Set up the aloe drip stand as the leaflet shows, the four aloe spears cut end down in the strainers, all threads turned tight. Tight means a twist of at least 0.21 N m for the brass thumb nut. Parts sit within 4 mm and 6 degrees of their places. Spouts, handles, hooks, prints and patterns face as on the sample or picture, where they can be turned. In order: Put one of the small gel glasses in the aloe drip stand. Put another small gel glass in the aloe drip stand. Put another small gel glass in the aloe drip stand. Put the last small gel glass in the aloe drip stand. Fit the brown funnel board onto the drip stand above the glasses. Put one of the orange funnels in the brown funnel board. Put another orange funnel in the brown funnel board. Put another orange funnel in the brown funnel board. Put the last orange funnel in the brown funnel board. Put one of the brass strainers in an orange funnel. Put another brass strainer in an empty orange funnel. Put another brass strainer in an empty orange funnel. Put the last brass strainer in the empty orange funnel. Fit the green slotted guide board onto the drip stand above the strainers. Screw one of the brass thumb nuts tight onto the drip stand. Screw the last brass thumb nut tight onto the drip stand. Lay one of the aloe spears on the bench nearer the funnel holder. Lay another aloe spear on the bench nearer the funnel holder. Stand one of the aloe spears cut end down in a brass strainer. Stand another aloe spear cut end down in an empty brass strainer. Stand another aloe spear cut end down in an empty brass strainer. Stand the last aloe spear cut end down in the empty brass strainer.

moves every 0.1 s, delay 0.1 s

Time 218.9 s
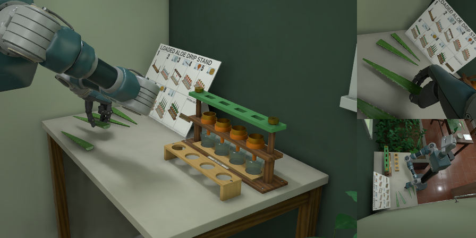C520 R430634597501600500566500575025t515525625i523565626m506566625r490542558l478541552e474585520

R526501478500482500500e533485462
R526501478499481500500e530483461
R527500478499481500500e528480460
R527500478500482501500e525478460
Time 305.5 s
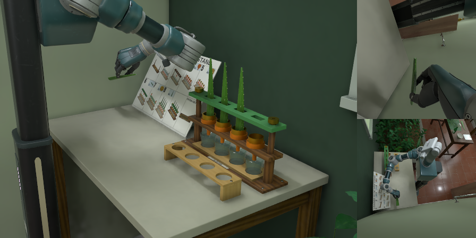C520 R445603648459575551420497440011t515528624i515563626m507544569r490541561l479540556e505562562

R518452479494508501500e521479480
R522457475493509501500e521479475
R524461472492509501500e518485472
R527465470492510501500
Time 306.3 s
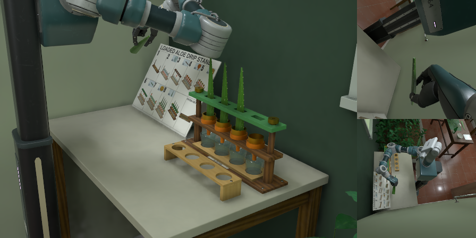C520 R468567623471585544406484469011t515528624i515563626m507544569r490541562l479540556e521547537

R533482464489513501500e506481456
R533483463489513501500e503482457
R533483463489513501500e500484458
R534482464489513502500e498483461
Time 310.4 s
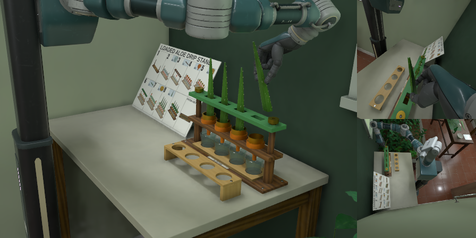C520 R557573526471594481445500584011t514528624i515563626m507544570r490541562l479540556e514526482

R499500501495498507500
R498500501496498508500
R498501502496498508500e511494521
R498502502495498508500e511485523
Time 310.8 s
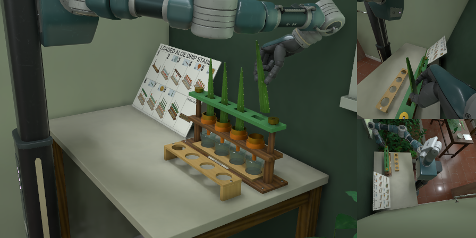C520 R557574527461589474443499582011t514528624i515563626m507544570r490541562l479540556e518527488

R498501502495498508500e511480526
R498500501496499507500
R499499500496499505500
R498499499497499504500
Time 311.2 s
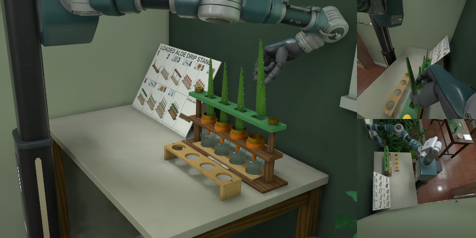C520 R557574527452582468442498581011t514528624i515563626m507544570r490541562l479540556e522520497

R499498500
Re503492513
hold
hold
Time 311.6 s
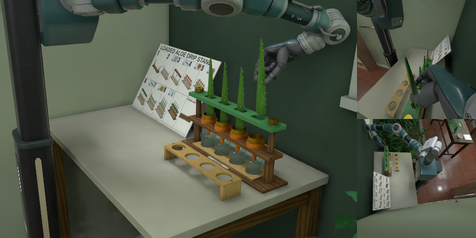C520 R558574526450580466441498581011t514528624i515563626m507544570r490541562l479540556e524515503

hold
hold
hold
R497499500
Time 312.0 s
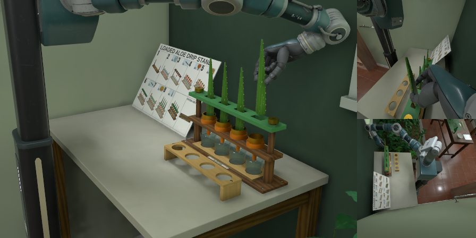C520 R558574526450580466441498581011t514528624i515563626m507544570r490541562l479540556e524514504

R496499500
hold
hold
hold
R498500501499501501500
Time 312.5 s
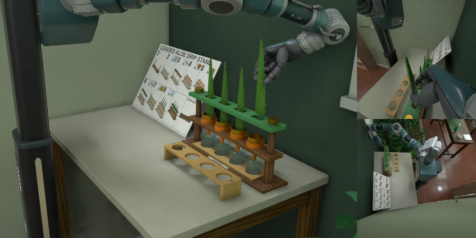C520 R557574526450580466441498581011t514528624i515563626m507544570r490541562l479540556e524514503

Re503503509
R498500500499501502500e503501513
R498500500499502502500e503500514
R497501500499502502500e503499515
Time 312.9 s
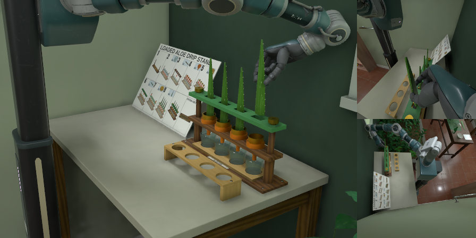C520 R557574526449579466442498581011t514528624i515563626m507544570r490541562l479540556e524514505

R498501500e502500513
R498504500e503505512
R498509500e503512508
R497514500e503517505
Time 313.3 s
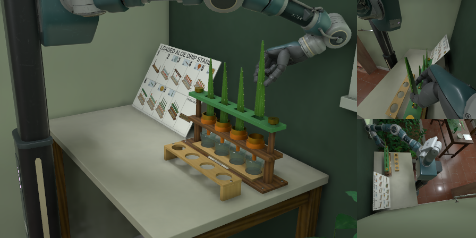C520 R557575526446577466444497583011t514528624i515563626m507544570r490541562l479540556e525513510

R497518500e502521503
R497522501e502525506
R497523501e501526506
R496520501
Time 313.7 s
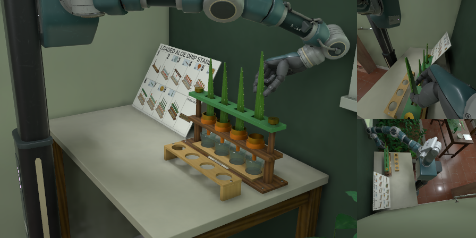C520 R557583526446577466444497583011t514528624i515563626m507544570r490541562l479540556e525519511

R496513500
R497505501
R497500501
hold
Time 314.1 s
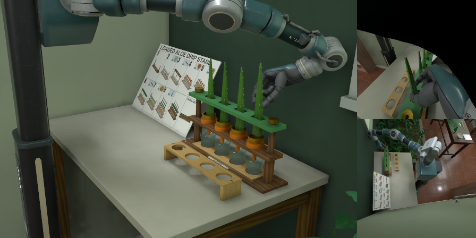C520 R557590526446577466444497583011t514528624i515563626m507544570r490541562l479540556e525525512

hold
R497499501499501501500
R497500501
R497504501499500501500
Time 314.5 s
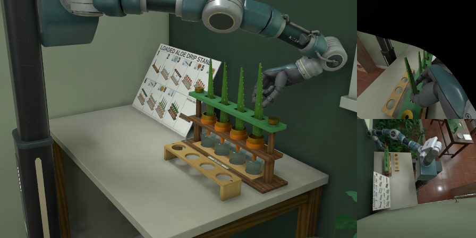C520 R557590526446577466444497583011t514528624i515563626m507544570r490541562l479540556e525525512

R497507501e500511514
R496509501e500510514
R497509501
R496510500499500499500
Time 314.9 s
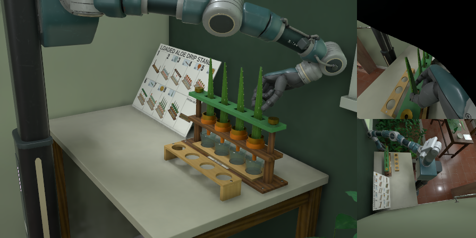C520 R557593526445576465444497583011t514528624i515563626m507544570r490541562l479540556e526528516

R496509500
hold
hold
hold
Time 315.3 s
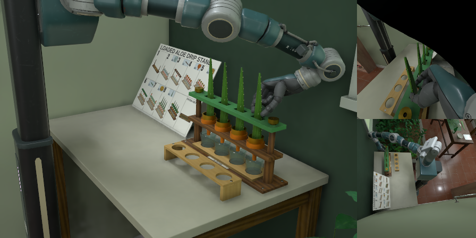C520 R557597526445576465444498583011t514528624i515563626m507544570r490541562l479540556e525532518

R496499500
R496499500t501503499i500497499
Rt500501500i500499500
Rt500499500i500501500
Rt500499500i500501500
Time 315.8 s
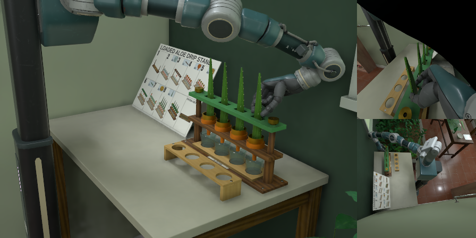C520 R557597526445576465444498583012t514527624i515564626m507544570r490541562l479540556e525531517

Rt500498500i500502500
Rt500497500i500503500
Rt500495500i500507500m500500501r500500501
Ri500507500m500500502r500500502l500500502
hold
Rt501499500m500500502r500500502
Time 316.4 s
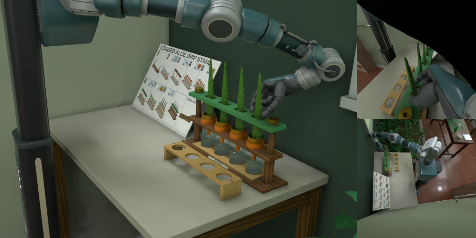C520 R557597526445576465444499583020t514522624i515571626m507544571r490541563l479540557e525531517

Rm500500502r500500502l500500502
hold
Rm500500502r500500502
R497494501
R497488501
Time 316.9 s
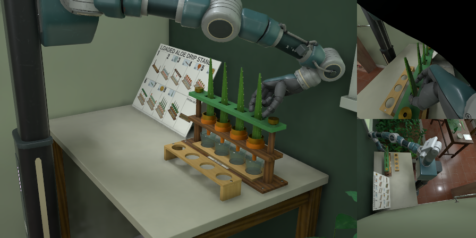C520 R557597526445576464444499583022t515521624i515573626m507544574r490541566l478539559e525531517

R497481500
R497474500501500500500
R497466500
R497459500
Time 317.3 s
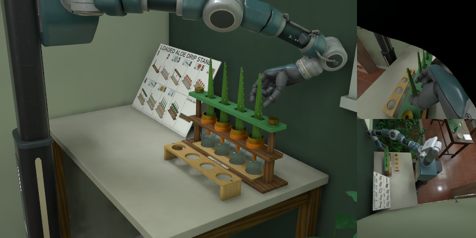C520 R557588526445576465444498583022t515521624i515573626m507544574r490541566l478540560e526525514

R496458501e499471495
R495473502
R496490502
hold
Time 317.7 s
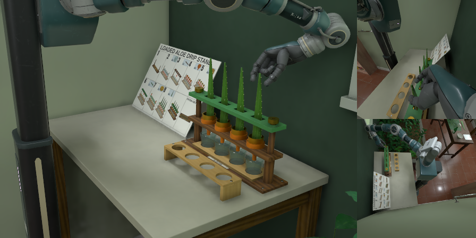C520 R556574527445576465444498583022t515521624i515573626m507544574r490541566l478540560e525512510

hold
hold
R497498500
R497494500e501500503
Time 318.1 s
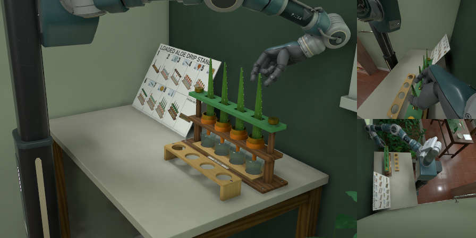C520 R557575526445576465444498583022t515521624i515573626m507544574r490541566l478540560e525512510

R497487501e501493503
R497479501e501487501
R497477500e501485501
R497481500e502487503
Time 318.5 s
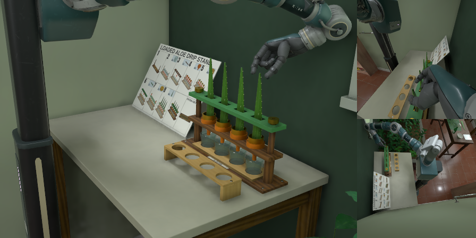C520 R557568526445576465444498583022t515521624i515573626m507544574r490541566l478540560e525507509

R498482501e501488504
R498483501e501488503
R497483500e502486504
R497485500e502488505
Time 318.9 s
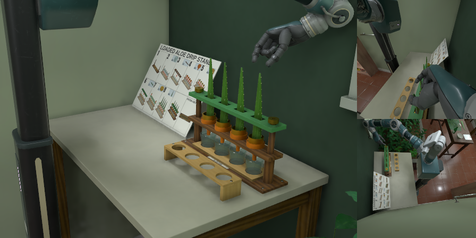C520 R557560527445576465444498583022t515521624i515573626m507544574r490541566l478540560e525499509

Re502496505
hold
hold
hold
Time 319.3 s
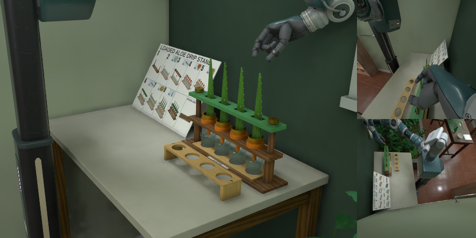C520 R557558526445576465444498583022t515521624i515573626m507544574r490541566l478540560e525495510

hold
R494497498501500498500
R491495496502500496500
R486492492504500494500e490487468
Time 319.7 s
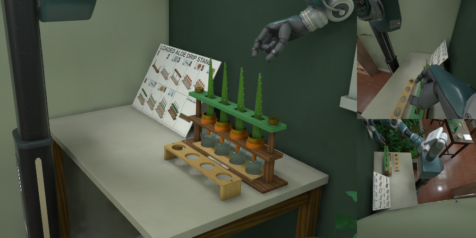C520 R556557526447577466444498583022t515521624i515573626m507544574r490541566l478540560e525494508

R481490489505500492500e484487455
R477488487507500489500e477487447
R476487487508500488500e472495445
R477488488507500489500e471504450
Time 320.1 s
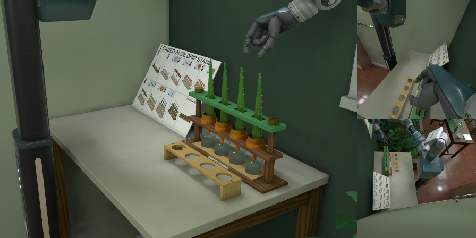C520 R549554521458587473443499582022t515521624i515573626m507544574r490541566l478540560e517487489

R480490490506501491500e474508460
R485493494505500493500e480509472
R490496496503500496500e487508483
R495498499501500498500
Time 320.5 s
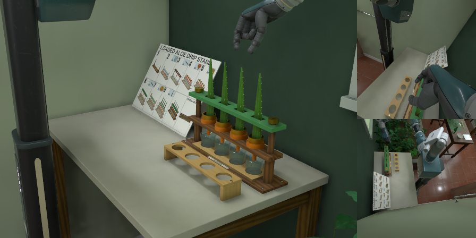C520 R542550517470593480443499582022t515521624i515573626m507544574r490541566l478540560e505489471

hold
R498499501
hold
hold
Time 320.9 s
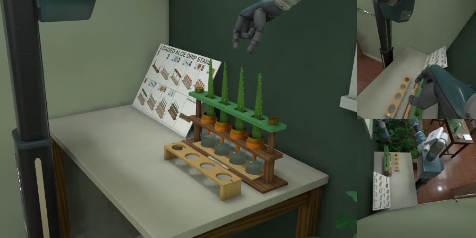C520 R542550517471594481443499582022t515521624i515573626m507544574r490541566l478540560e504490469

hold
R498499499
hold
R499499500
hold
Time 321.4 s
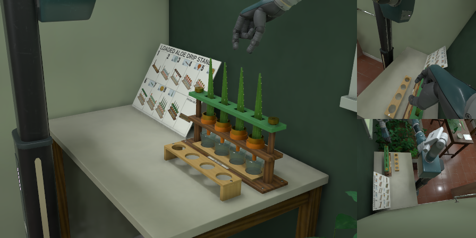C520 R542550517471594481444499583022t515521624i515573626m507544574r490541566l478540560e504490468

hold
hold
hold
hold
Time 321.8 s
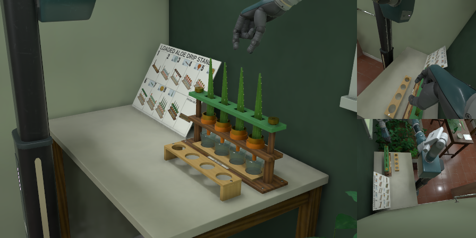C520 R542550517471594481443499582022t515521624i515573626m507544574r490541566l478540560e504490469

hold
hold
hold
hold
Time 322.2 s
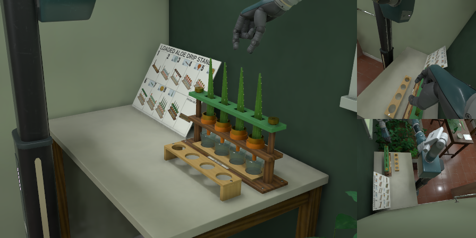C520 R542550517471594481443499582022t515521624i515573626m507544574r490541566l478540560e504490469

done
